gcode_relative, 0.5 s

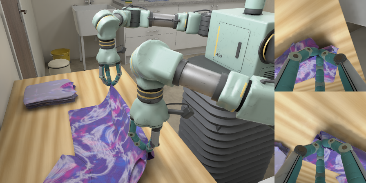R 548 -160 107, 0 0 -100, 0 100 0, 0, tips 0 -3 147, 10 7 147, -7 4 147. L 550 244 107, 0 0 -100, 0 100 0, 3, tips 0 3 148, 10 -7 147, -10 -7 147. Base. Camera 731 632 509, -31 -82 -49, -93 36 0

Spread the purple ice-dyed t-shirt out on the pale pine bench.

T1 G91 G1 X-46.6 Y0.3 Z-31.9 A0.1 B-3.8 C0.0 S26.1
T2 G91 G1 X-46.7 Y-0.1 Z-32.3 A-0.1 B-4.2 C0.0 S23.0
